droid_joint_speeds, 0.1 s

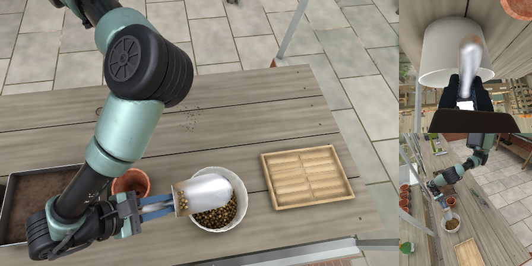R joints 12 98 127 98 97 102 -155, 407 -166 144, 40 66 -63, -76 62 17, 17. Torso joints 694. Camera 504 -207 693, -25 36 -90, 80 60 2

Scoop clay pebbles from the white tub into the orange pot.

[-0.01, 0.06, -0.14, 0.27, -0.04, -0.05, -0.05, 1.00, 0.000]
